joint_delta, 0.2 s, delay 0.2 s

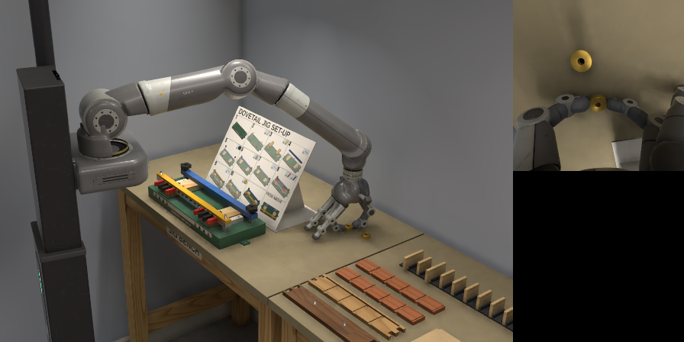R joints 4 75 -25 55 11 67 135, 747 -186 3, -2 0 -100, -100 3 2, 25, tips 0 -26 157, 30 125 157, 0 22 160, -30 123 159. Torso joints 879. Base. Camera -260 -1866 1053, 35 84 -40, 92 -38 0

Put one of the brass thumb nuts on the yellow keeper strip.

R500504500496498504500482t500514493i500490507m500476486r500491508 B500500500
